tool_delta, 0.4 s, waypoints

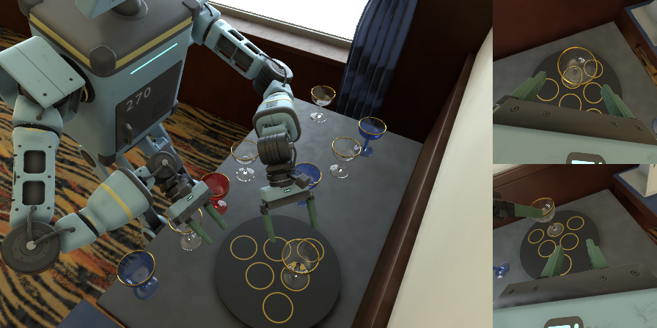R -77 751 454, 64 56 -52, -63 0 -78, 44. L 118 748 461, 23 75 -62, -94 0 -35, 105. Base. Camera 920, 0 74 67, 100 0 0

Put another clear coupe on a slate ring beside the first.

R500499500 L422480407487506513490 B500500500
